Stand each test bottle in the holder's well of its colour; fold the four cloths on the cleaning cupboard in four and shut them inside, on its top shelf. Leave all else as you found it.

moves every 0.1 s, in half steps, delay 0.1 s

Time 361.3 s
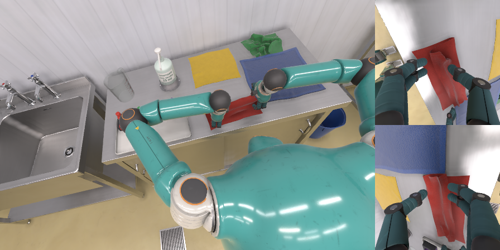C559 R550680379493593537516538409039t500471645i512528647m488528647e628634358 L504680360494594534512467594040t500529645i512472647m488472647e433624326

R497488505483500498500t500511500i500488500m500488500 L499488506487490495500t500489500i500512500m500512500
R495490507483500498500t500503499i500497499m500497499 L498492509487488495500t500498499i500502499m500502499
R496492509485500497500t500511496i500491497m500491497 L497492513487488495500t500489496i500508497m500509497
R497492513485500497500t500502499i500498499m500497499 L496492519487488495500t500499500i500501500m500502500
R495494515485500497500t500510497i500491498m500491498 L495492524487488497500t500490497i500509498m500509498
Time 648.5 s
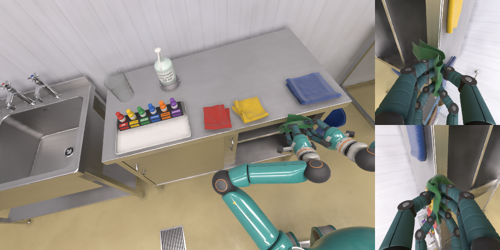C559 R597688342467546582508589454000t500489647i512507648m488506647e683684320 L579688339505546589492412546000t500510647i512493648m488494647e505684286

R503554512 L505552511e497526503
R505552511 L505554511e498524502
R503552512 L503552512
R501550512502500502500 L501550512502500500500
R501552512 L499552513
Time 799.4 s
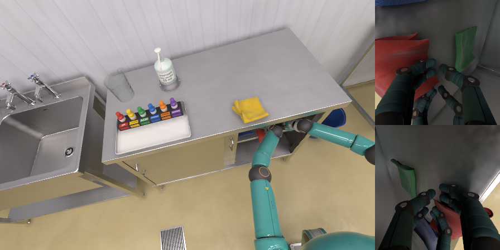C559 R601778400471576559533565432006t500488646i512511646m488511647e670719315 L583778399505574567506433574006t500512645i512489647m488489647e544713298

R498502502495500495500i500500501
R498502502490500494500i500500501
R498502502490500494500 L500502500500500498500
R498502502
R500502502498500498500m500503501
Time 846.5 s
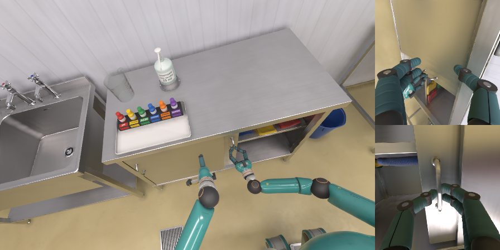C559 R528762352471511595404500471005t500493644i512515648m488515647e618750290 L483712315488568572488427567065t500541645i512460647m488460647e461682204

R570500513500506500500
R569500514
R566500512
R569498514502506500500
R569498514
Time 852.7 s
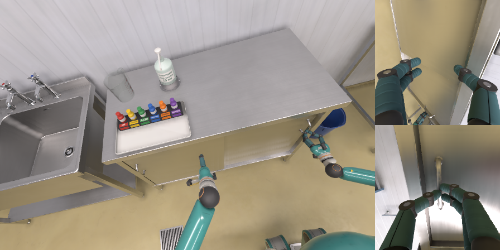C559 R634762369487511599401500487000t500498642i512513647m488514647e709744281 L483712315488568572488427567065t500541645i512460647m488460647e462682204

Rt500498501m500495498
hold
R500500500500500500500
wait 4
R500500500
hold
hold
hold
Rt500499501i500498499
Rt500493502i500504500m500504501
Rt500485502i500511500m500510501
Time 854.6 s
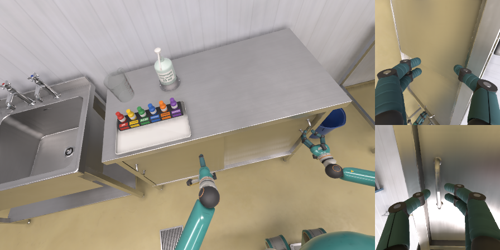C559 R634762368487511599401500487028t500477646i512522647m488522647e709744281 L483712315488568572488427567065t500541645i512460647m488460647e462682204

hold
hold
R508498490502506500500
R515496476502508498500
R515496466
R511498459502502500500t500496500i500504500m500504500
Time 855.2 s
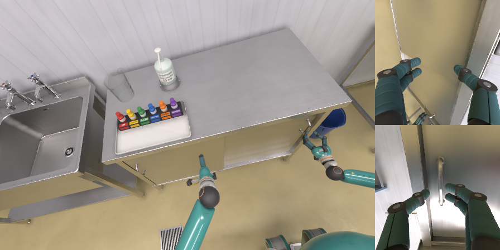C559 R636761365490511599400501490030t500476646i512523647m488523647e710745280 L483712315488568572488427567065t500541645i512460647m488460647e462682204

R509498455t500488500i500512500m500512500
R507498456t500480500i500520500m500520500
R507496456t500475500i500525500m500525500
R507496457t500473500i500528500m500527500e513496485
R507496456t500473499i500527499m500528499e511496485
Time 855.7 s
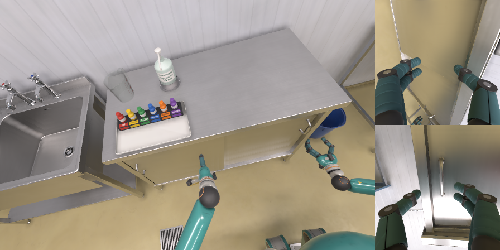C559 R638761353491510599400501491074t500453646i512545647m488545647e714745274 L483712315488568572488427567065t500541645i512460647m488460647e462682204

R507496456t500478500i500524499m500524499e511498483
R507494456m500516499e510500481
R505496458i500508499e509500484
R503496475t500495499i500503500
Rt500497499
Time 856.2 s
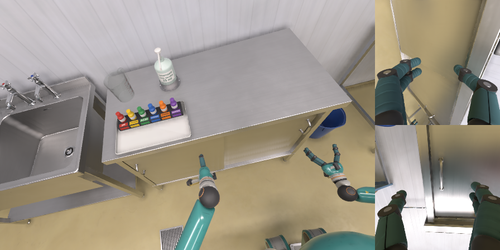C559 R639759341491510599400501491126t500427646i512573646m488574646e717744269 L483712315488568572488427567065t500541645i512460647m488460647e462682204

R500500500
hold
hold
hold
hold
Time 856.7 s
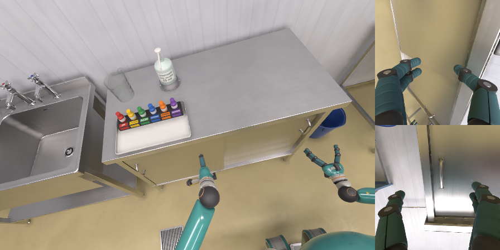C559 R639759341491510599400501491126t500425645i512574646m488574647e717744269 L483712315488568572488427567065t500541645i512460647m488460647e462682204

hold
hold
hold
hold
hold
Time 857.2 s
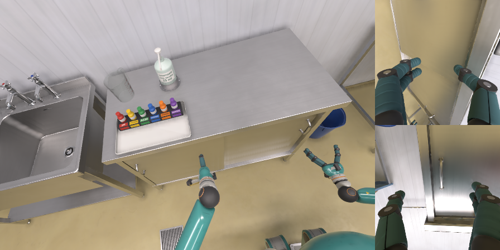C559 R639759341491510599400501491126t500425645i512574647m488574647e717744269 L483712315488568572488427567065t500541645i512460647m488460647e462682204

done
